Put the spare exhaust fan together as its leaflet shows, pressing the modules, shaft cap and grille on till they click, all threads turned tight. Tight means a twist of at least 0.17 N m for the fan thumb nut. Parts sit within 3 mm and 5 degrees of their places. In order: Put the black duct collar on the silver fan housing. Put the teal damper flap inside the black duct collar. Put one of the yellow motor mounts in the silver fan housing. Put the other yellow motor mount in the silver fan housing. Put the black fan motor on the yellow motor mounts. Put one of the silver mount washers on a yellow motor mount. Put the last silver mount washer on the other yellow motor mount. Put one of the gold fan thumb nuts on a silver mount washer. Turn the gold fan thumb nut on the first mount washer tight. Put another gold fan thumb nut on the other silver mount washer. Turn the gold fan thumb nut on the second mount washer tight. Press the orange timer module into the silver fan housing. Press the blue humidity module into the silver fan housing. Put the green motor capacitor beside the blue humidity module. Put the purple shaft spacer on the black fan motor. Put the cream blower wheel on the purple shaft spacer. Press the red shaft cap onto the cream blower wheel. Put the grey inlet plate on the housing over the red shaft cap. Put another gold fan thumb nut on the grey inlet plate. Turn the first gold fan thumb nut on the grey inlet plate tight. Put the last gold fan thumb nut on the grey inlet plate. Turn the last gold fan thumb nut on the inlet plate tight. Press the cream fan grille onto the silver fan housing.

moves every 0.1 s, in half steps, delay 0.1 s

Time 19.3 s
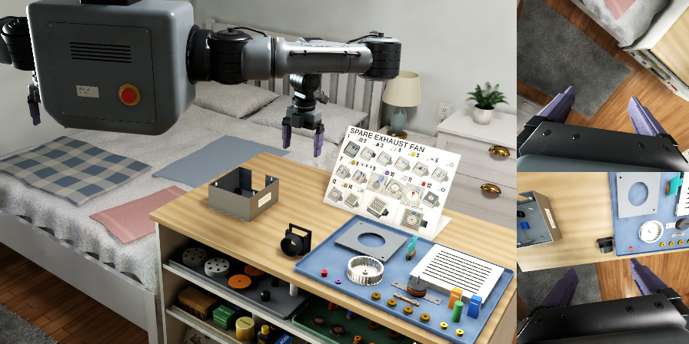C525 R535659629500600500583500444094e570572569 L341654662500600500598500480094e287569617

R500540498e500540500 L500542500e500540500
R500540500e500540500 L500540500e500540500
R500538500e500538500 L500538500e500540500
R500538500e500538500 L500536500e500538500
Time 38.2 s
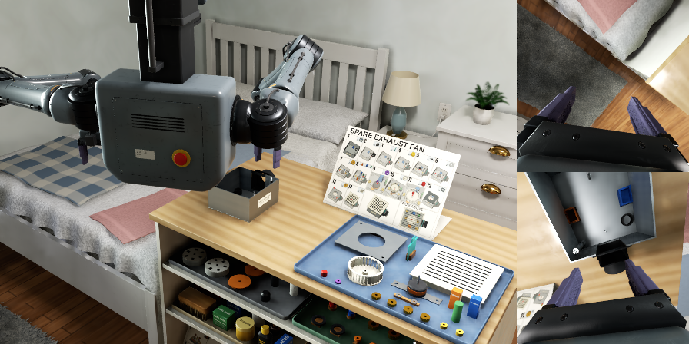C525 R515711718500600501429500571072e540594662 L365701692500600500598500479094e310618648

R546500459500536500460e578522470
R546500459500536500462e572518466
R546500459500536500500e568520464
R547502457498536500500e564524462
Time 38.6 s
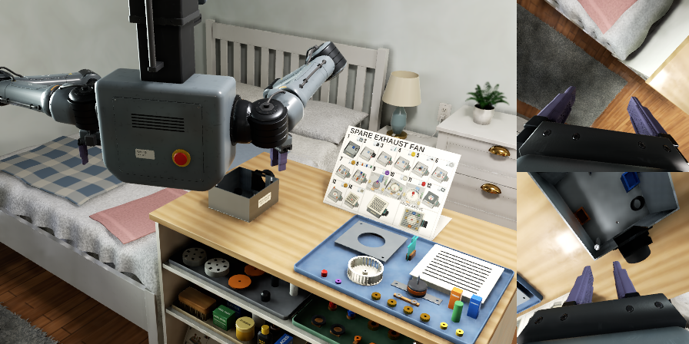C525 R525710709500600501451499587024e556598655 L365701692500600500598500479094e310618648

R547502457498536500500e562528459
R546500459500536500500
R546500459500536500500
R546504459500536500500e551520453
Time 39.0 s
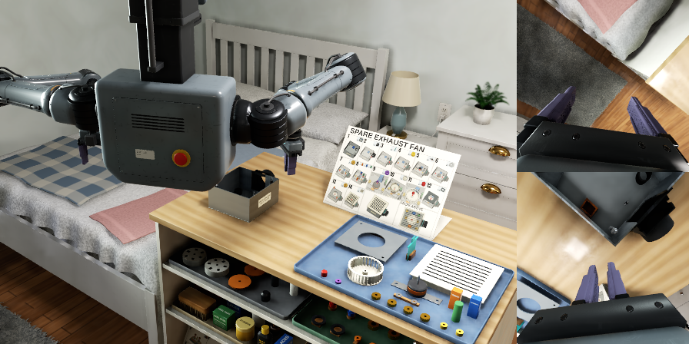C525 R534711700500600501474499597020e566602647 L365701692500600500598500479094e310618648

R546504459500536500500e551530451
R546504459498536500500e543518452
R546504459500536500500e537508452
R546506459500536500500e539514446
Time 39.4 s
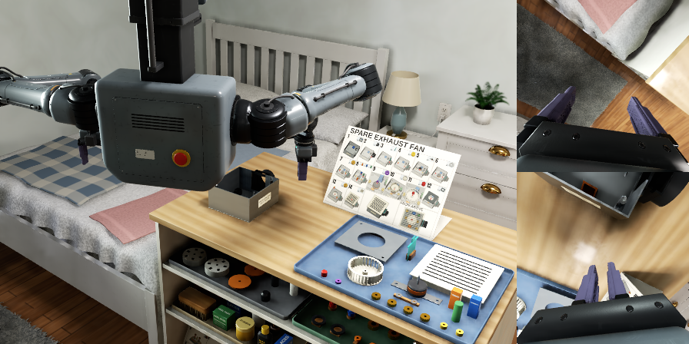C525 R544711691500600500502500600020e576606637 L365701692500600500598500479094e310618648

R546506459500536500500e537526446
R544506458500536500500e533524446
R546504459500536500500
R546504459500536500500
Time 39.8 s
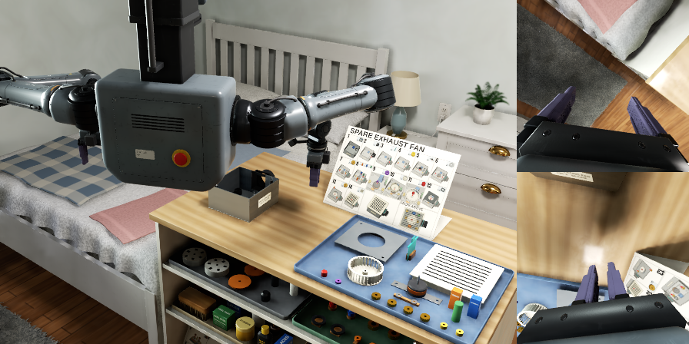C525 R554713682500600501529499596020e584610625 L365701692500600500598500479094e310618648

R546504459500536500500
R546504459500536500500
R546504459500536500500
R546504459500536500500
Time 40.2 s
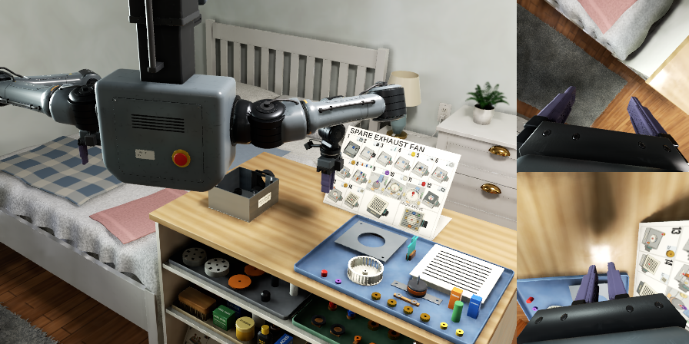C525 R564713672500600501554499584020e589613612 L365701692500600500598500479094e310618648

R546506459498536500500
R546506459498536500500
R546504459500536500500
R546504459500536500500
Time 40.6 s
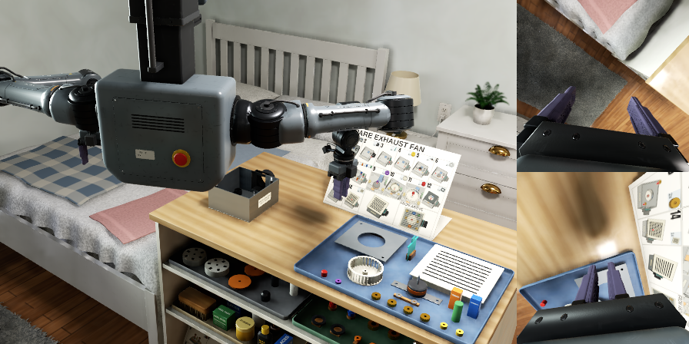C525 R574715663500600500575500566020e592616600 L365701692500600500598500479094e310618648

R546504459500536500500
R546504459500536500500
R546504459500534500500
R545506456500534500500
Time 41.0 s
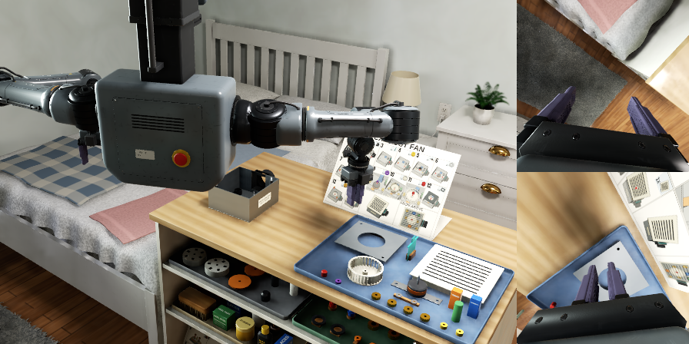C525 R585715654500600500591500542020e593619588 L365701692500600500598500479094e310618648

R544506458500536500500
R546504459500536500500
R546504459500536498500
R546506459500536498500
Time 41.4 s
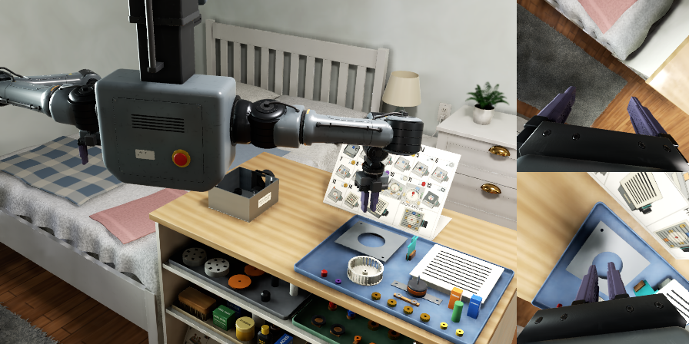C525 R594716644500600500599500516020e592622577 L365701692500600500598500479094e310618648

R546506459500536500500
R547504457500536500500
R547504457500536500500
R546504459498536500500
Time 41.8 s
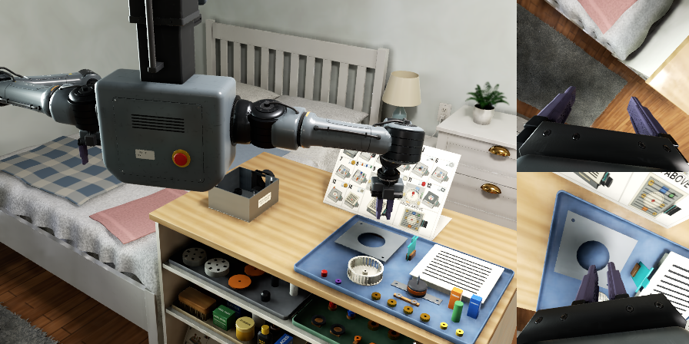C525 R605717635500600500599500488020e591624568 L365701692500600500598500479094e310618648

R546504459498536500500
R546504461500536500500
R544506458500536500500
R544506458500536500500
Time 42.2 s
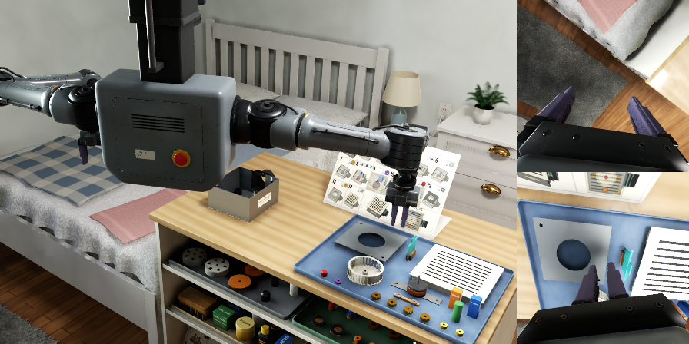C525 R615718626500600500592500461020e589625563 L365701692500600500598500479094e310618648

R544504460500534498500e497494486
R536502466500528498500e499492490
R525502477500520500500e498494494
R513502491500510500500
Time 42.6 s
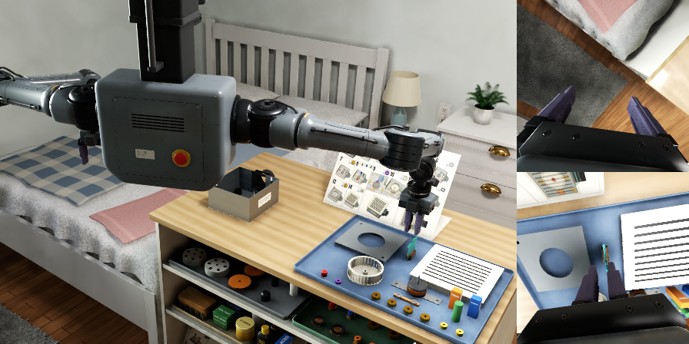C525 R623719617500600500581500441020e588625559 L365701692500600500598500479094e310618648

hold
hold
R500500500
hold
R500506500
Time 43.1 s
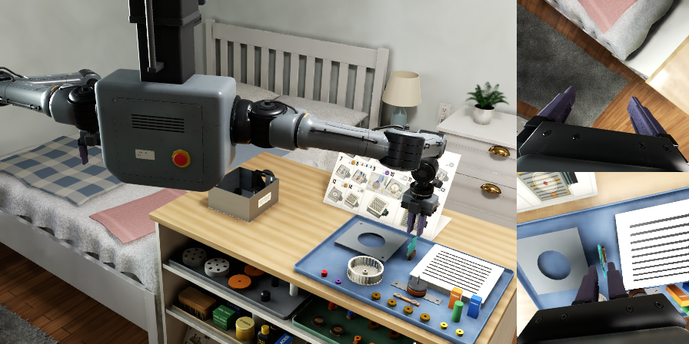C525 R624719617500600500579500439020e588624559 L365701692500600500598500479094e310618648

R500512502
R500520502
R500526502
R498522500
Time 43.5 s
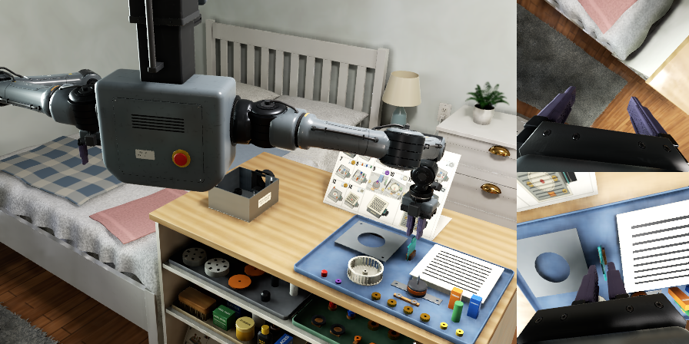C525 R624724617500600499579500439020e589624561 L365701692500600500598500479094e310618648

R500514500
R500508500
hold
hold
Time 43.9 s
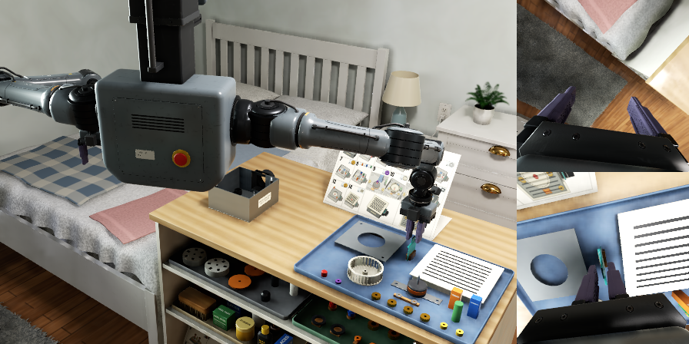C525 R624726617500600500579500439020e589624562 L365701692500600500598500479094e310618648

R500498500502500500480
hold
R500500500
hold
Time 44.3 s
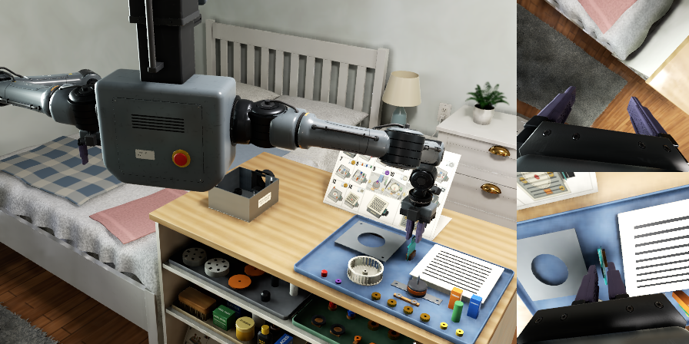C525 R624725617500600500579500439020e589624561 L365701692500600500598500479094e310618648

hold
hold
hold
hold
R500478500
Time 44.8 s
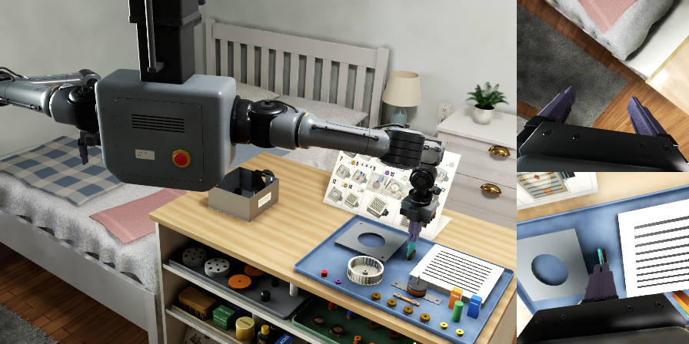C525 R624726617500600500579500439002e589624561 L365701692500600500598500479094e310618648

R498456502
R483446515500506500500
R464448532498514500500
R443462551498520500500
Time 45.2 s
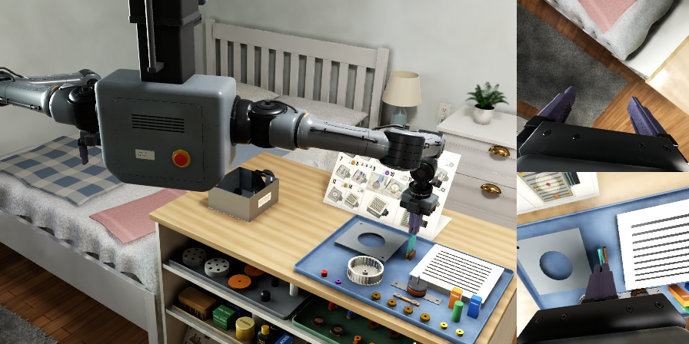C525 R622716619501600501577500436002e588624559 L365701692500600500598500479094e310618648

R428476566500526502500
R422482572500528502500
R420482572500530500500
R420482572500530500500
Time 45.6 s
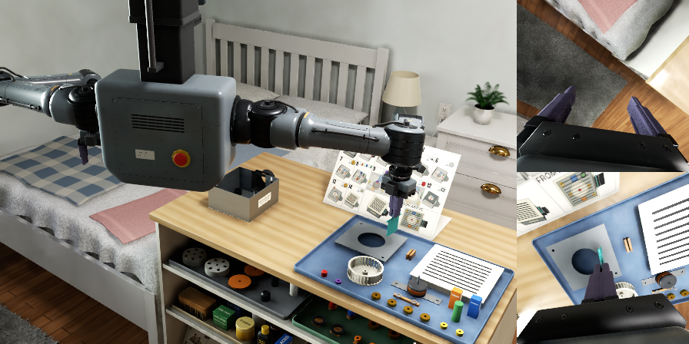C525 R608711632500600500565500424002e590623564 L365701692500600500598500479094e310618648

R420482570500530502500
R420482572500530502500
R420482572500530500500
R420484570500530500500
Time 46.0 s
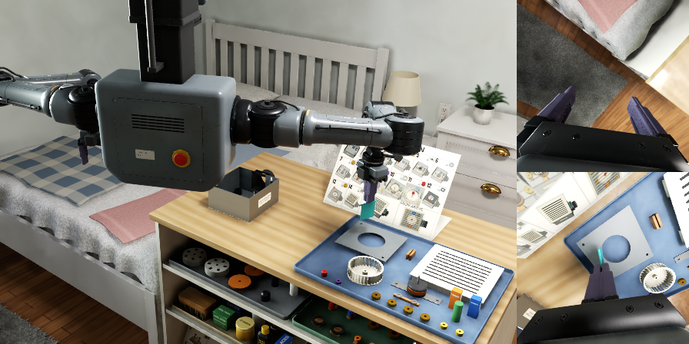C525 R591707648500600500546500411002e593621578 L365701692500600500598500479094e310618648

R420482572502530502500e499482582 Le500500498
R420482572500530502500e495476588
R420480572500530500500e489470592
R420482572500530500500e481462595
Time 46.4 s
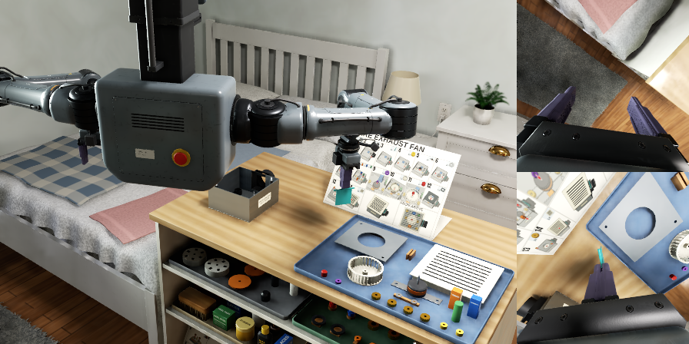C525 R573703664500600500525500403002e593618596 L365701692500600500598500479094e310618648

R420482572500530500500e470446598
R422482572500530500500e465450594
R422480572500528500500e459466590
R420482570500528502500e451466587
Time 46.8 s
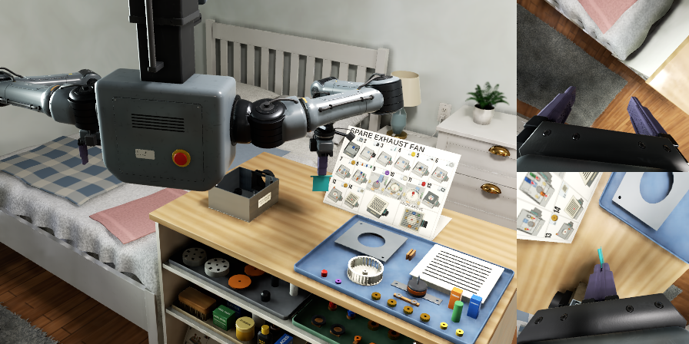C525 R556699680501600500502500400002e587608618 L365701692500600500598500479094e310619648

R420482572502530502500e445468583
R422482572502530500500e441478579
R420488570500530500500
R418492569500530500500e430490576
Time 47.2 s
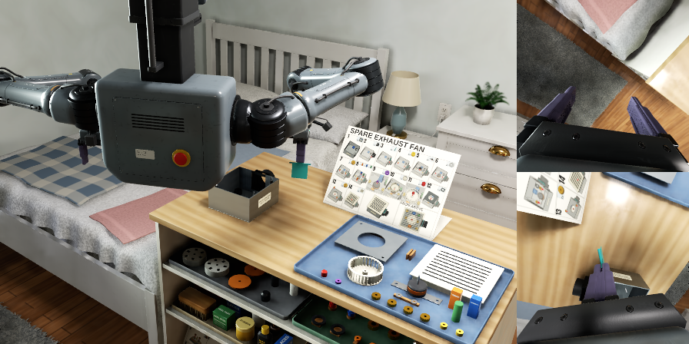C525 R538695695500600500480500402002e575601637 L365701692500600500598500479094e310619648

R418494571500528500500e422484572
R420496572500528500500e418494567
R422500572502530500500e418508561
R428510564502526500500e425516552
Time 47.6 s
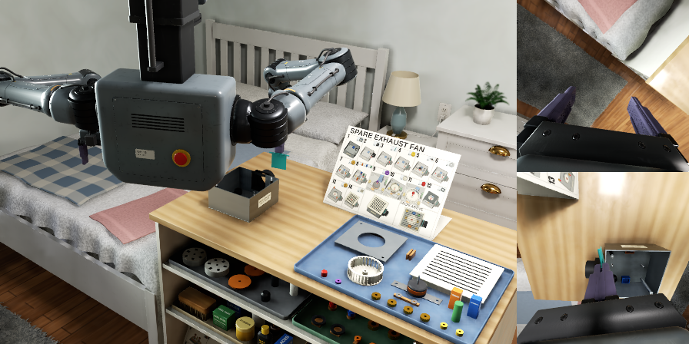C525 R521694711500600499459499409002e558600654 L365701692500600500598500479094e310619648

R439520553502522502500
R464532532
R487540513500504500500
R498528502
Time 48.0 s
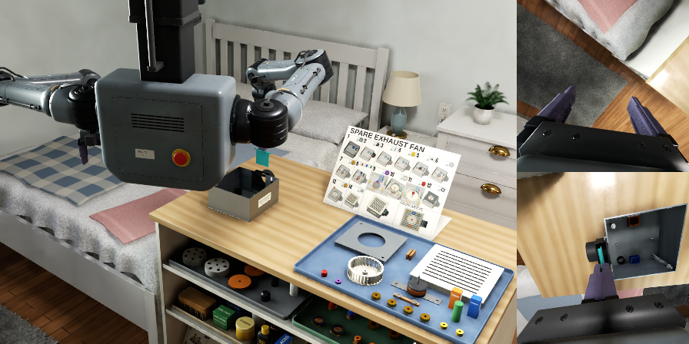C525 R508698723500600500445500417002e544604663 L365701692500600500598500479094e310619648

R500510500
hold
hold
R500506500500502500500
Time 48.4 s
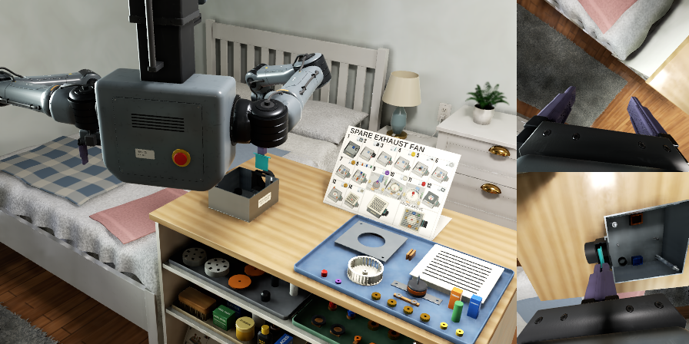C525 R508702723500600500444500417002e543607664 L365701692500600500598500479094e310619648

R500512500
R500524500
R502536500
R502546500
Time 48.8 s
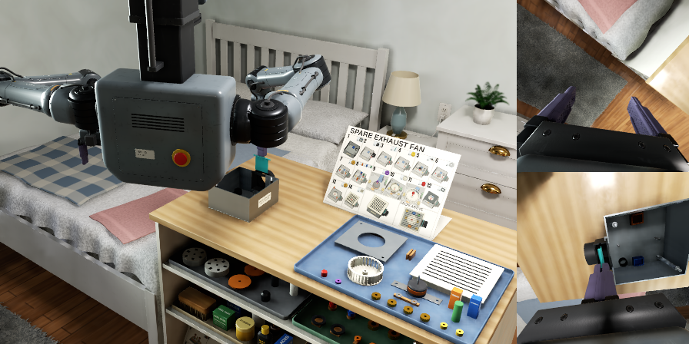C525 R508705723500600500443500418002e543609664 L365701692500600500598500479094e310619648

R500552500
R500548502
R500540500
R500528500
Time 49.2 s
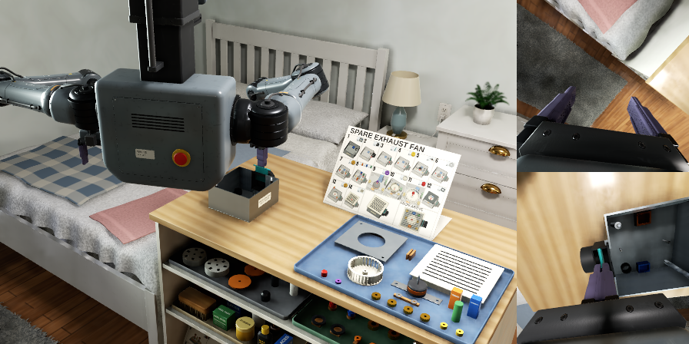C525 R508715723500600499443500418002e542615666 L365701692500600500598500479094e310619648

R500518500
R500510500
R500508500
hold
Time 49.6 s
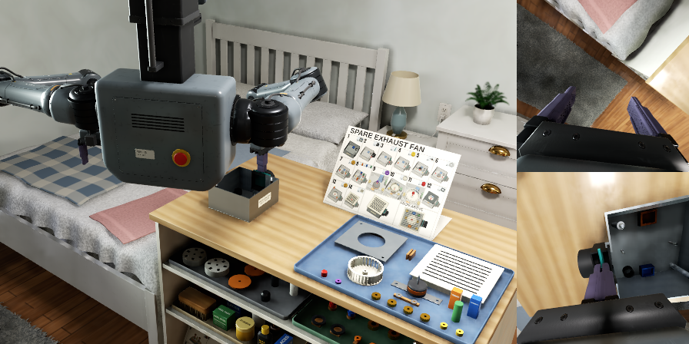C525 R508720723500600500443500418002e541618666 L365701692500600500598500479094e310619648

R500502500e498492502
Re500494502
R500500500
hold
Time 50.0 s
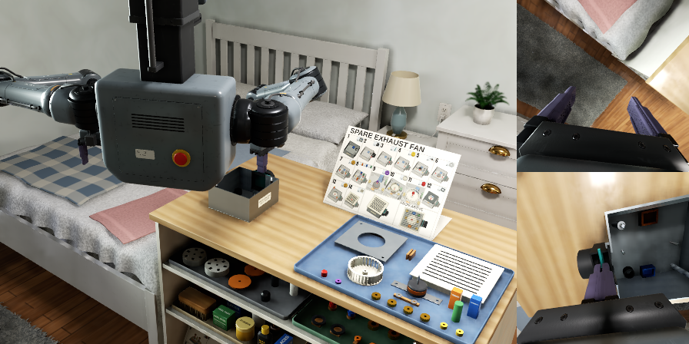C525 R508720723500600500444500417002e541618666 L365701692500600500598500479094e310618648

hold
R500502500
R500504500
R500506500
R500506500
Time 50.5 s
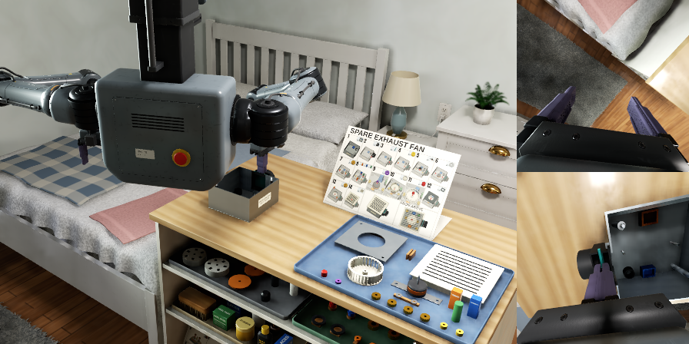C525 R508721723500600500443500418002e541618666 L365701692500600500598500479094e310619648

R500504500
hold
hold
R500500500500500500510
R500500500500500500507
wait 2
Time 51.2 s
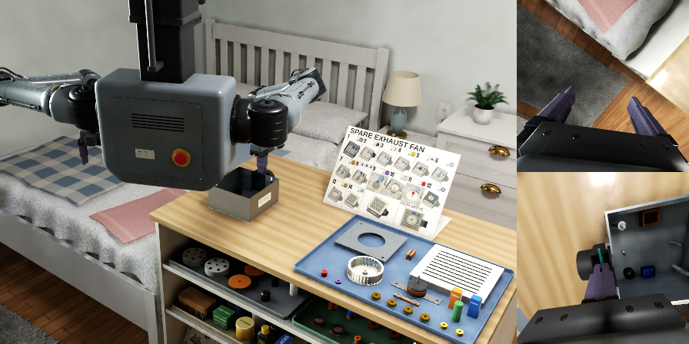C525 R508722723500600500443500418002e540619666 L365701692500600500598500479094e310619648

hold
hold
hold
hold
R500480500
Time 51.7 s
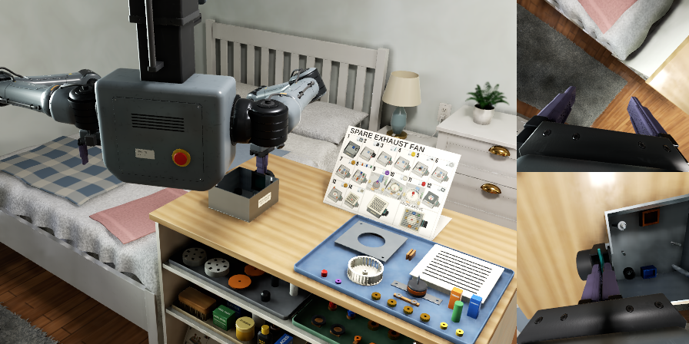C525 R508722723500600500443500418008e540619666 L365701692500600500598500479094e310619648

R502458498
R513448485500496500500
R524452465500492500524
R539470440500486500500e566464462
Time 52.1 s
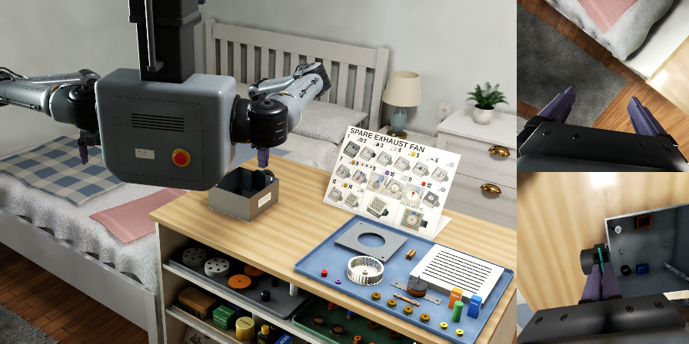C525 R510712720500600500446500416008e547612663 L365701692500600500598500479094e310619648

R551490421500482500500
R557500409500480500500
R559500409498478500500
R559502409498478500500
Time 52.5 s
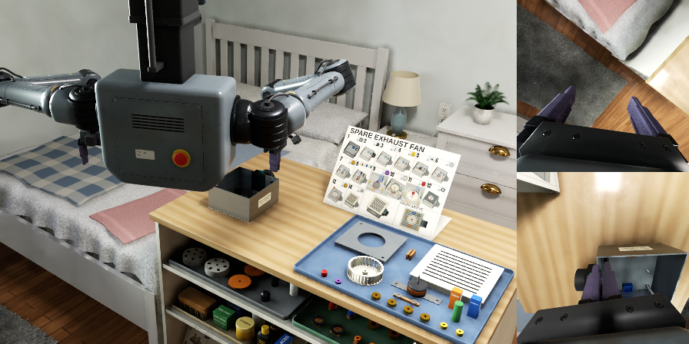C525 R521710703500600501457501410008e560608654 L365701692500600500598500479094e310619648

R559502411500478500500
R559506409500478500500e564494424
R559508409498480500500e561498419
R557508409498480500500e561520409
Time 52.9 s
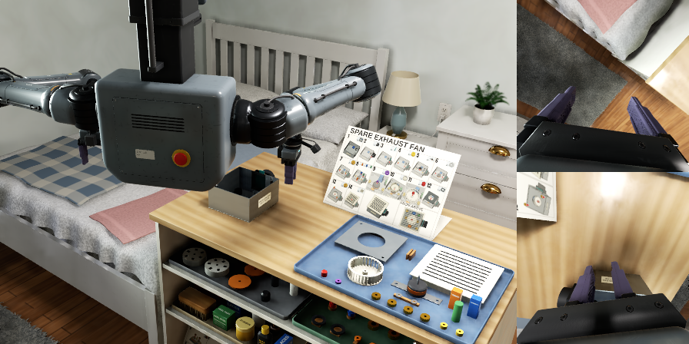C525 R534711683500600501473501404032e576607638 L365701692500600500598500479094e310619648

R557508409498478500500e560528399
R559508409498478500500e548522399
R559508411500480500500e538518394
R559508411500480500500
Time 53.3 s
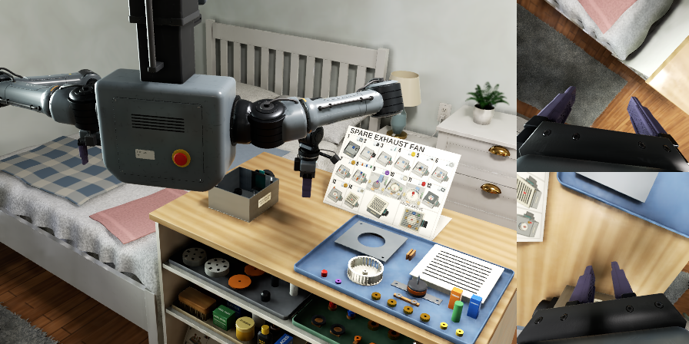C525 R546713663500600500489500401032e588612616 L365701692500600500598500479094e310619648

R559508409500478500500
R559508409500478498500
R557508409500480498500
R557508411498480500500e489540367
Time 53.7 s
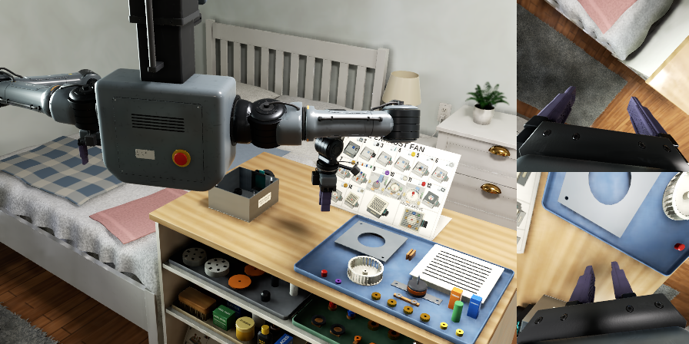C525 R559714643500600501505501400032e593619587 L365701692500600500598500479094e310619648

R559510409498478500500
R561510409500478498500e469504380
R559508409500478498500e466468394
R566504402498476498500e460456398
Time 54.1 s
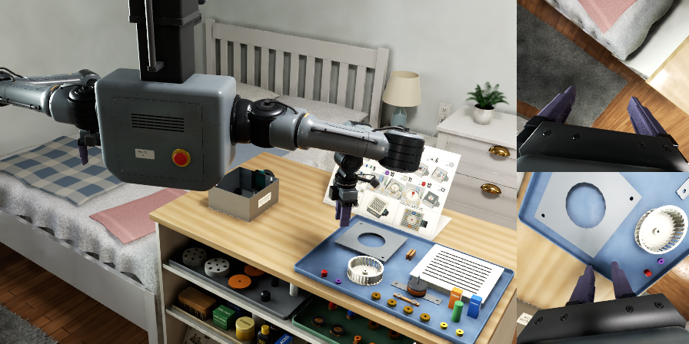C525 R570717624499600500521501402032e588625560 L365701692500600500598500479094e310619648

R563504405500478500500e451470407
R557508411500480500500
R559508409500480498500
R559508411500478500500
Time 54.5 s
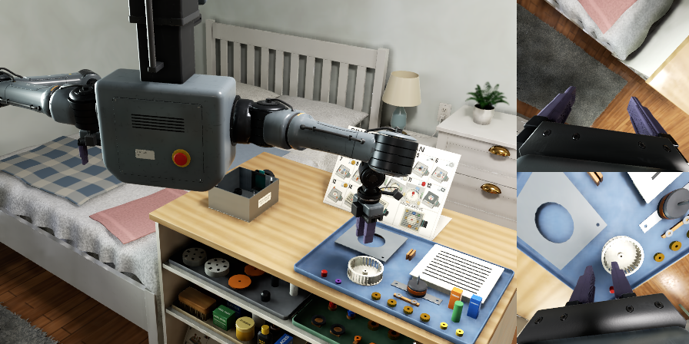C525 R584718603500600500537500407032e578618539 L365701692500600500598500479094e310619648

R559508409500478500500e453486445
R557508409500478500500e457488453
R557508409500478500500e466488468
R559508411500478498500e471484474
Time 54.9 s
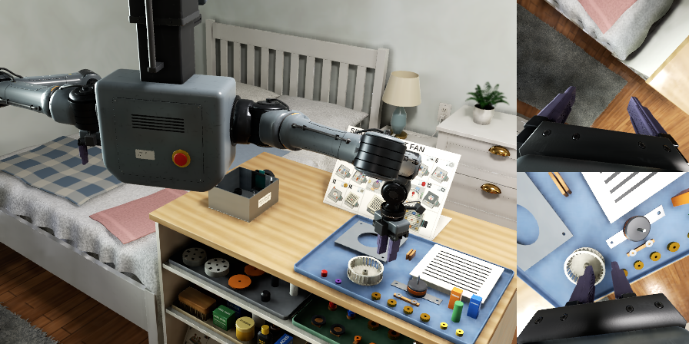C525 R597720582500600500552500414032e568614527 L365701692500600500598500479094e310619648

R559508411500478498500e479484483
R557508409498478500500e487486489
R559506409500480500500e492488496
R559506409500480500500e498488500
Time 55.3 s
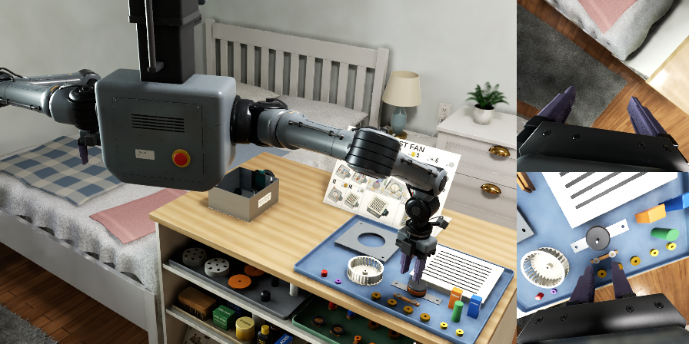C525 R612721560500600500566501425032e563610523 L365701692500600500598500479094e310619648

R557508411500478498500e504494504
R553514419500480498500e513504511
R546522426498482500500e519510515
R535536448498488500500
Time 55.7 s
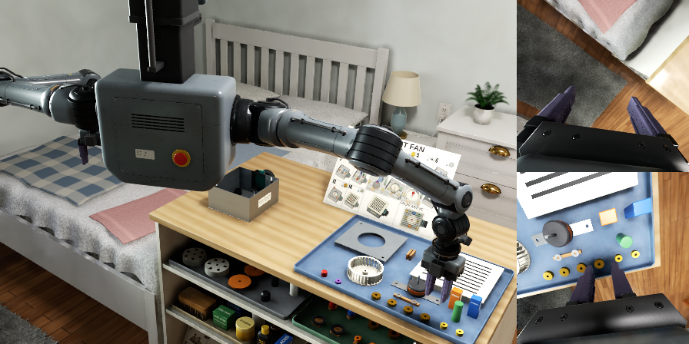C525 R622724543500600500576501435032e564610524 L365701692500600500598500479094e310619648

R522550469500492498500
R511550487
R502542496
R500524502
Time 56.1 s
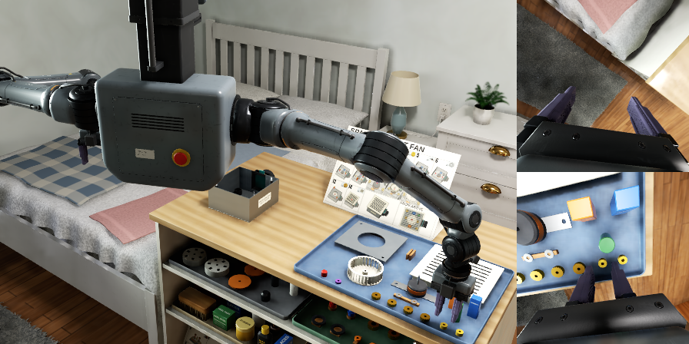C525 R626734537500600501579500439032e568615528 L365701692500600500598500479094e310618648

hold
hold
hold
hold
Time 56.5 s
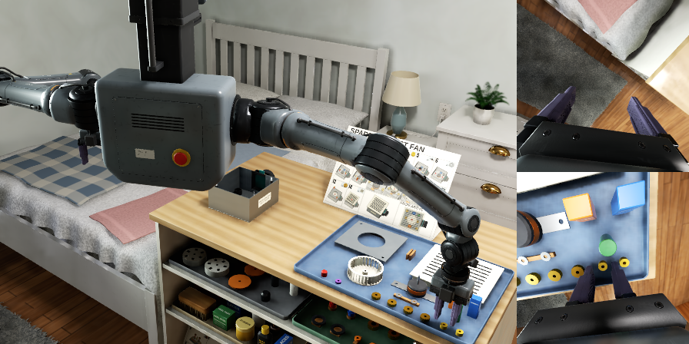C525 R626736537500600500579500439032e569617528 L365701692500600500598500479094e310618648

R500510500
R500522498
R500526500
R500524500
